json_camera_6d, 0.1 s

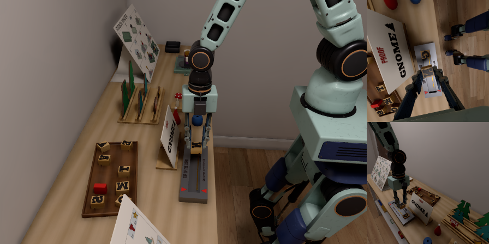R 41 60 943, -2 83 56, 100 1 3, 33. Base. Camera 1489, 3 -82 -57
{"arm": {"position": [0.041, 0.060, 0.943], "rotation": [-0.025, -0.564, 0.826, 0.999, 0.005, 0.034], "gripper": 0.033}, "base": [0.000, 0.000, 0.000]}

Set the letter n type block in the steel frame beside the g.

{"arm": {"position": [0.044, 0.070, 0.964], "rotation": [0.062, -0.568, 0.821, 0.998, 0.055, -0.038], "gripper": 0.023}, "base": [0.000, 0.000, 0.000]}
